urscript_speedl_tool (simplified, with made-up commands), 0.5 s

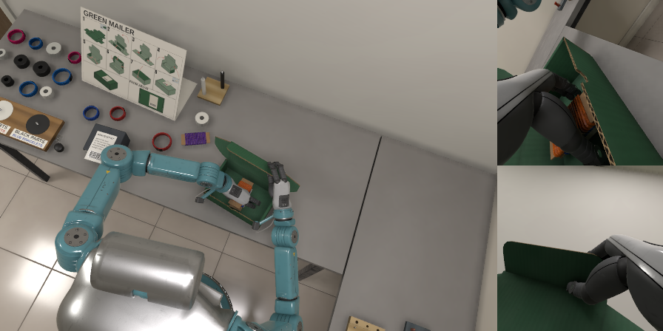R 134 1158 447, -26 24 94, 17 -94 29, 3, tips 17 37 123, 21 57 125, 4 53 123. L 46 1366 401, 11 98 18, -91 3 42, 96, tips 15 13 122, 21 -101 125, 4 -106 126. Base. Camera 1381, 5 93 36, 100 -5 0

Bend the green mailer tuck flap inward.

right: speedl(in_tool([0.028, 0.004, -0.081, 0.38, 0.00, 0.37]), a=5)
right: rq_move(100)
right: set_thumb([-0.004, -0.055, 0.002])
right: set_index([0.000, 0.055, 0.000])
right: set_middle([0.000, 0.058, 0.004])
left: speedl(in_tool([0.000, 0.000, 0.000, 0.00, 0.00, 0.00]), a=5)
left: rq_move(26)
left: set_thumb([0.000, 0.000, 0.000])
left: set_index([0.000, 0.000, 0.000])
left: set_middle([0.000, 0.000, 0.000])
set_base([0.000, 0.000, 0.000])
